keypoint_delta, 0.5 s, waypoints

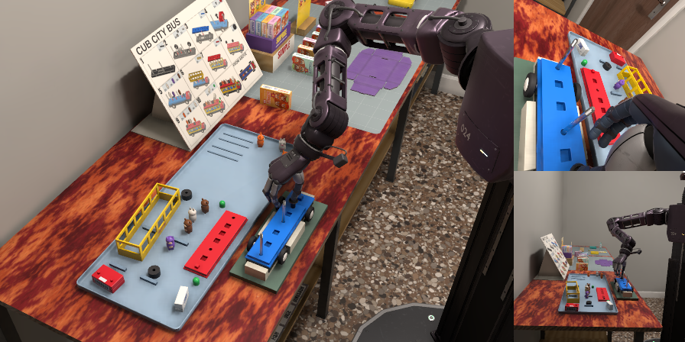R 65 897 935, 0 100 0, -93 0 -36, 28, tips 13 19 105, 20 60 106, 5 60 105, -8 33 55, -18 33 50. Base. Camera 987, 0 66 75, 100 0 0

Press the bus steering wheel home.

R502520501495499498504499501t499500500i500500500m500500500r500500500l500499499
